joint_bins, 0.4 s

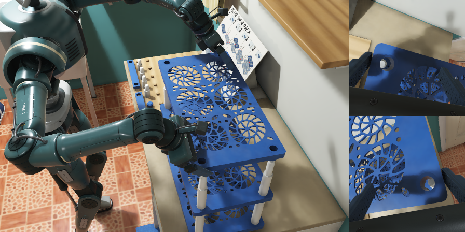R joints 64 85 -45 83 -76 73 -5, 499 -519 395, 59 27 -76, 12 -96 -25, 110. L joints 106 -14 -96 42 -95 71 71, 633 -121 395, 53 -12 -84, 15 -96 23, 110. Torso joints 487. Base. Camera 390 -1112 1086, 5 73 -69, 100 -8 -1

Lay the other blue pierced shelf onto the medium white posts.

120 128 124 125 134 117 119 255 124 131 124 137 123 123 138 255 128 128 128 128
